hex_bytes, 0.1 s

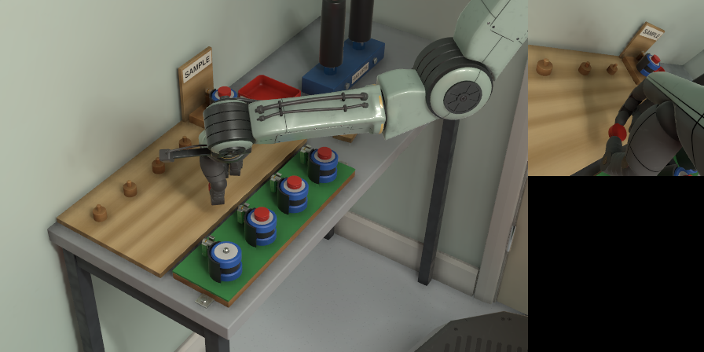R -86 1018 1172, -1 100 0, -9 0 100, 9, tips 22 35 128, 24 75 130, 8 52 84, -13 49 75. Base. Camera 1071, 0 64 77, 100 0 0

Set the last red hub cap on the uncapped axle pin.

7EB6CE7B6800800800FFF8008008008008008008008027EF8008077F3800800800
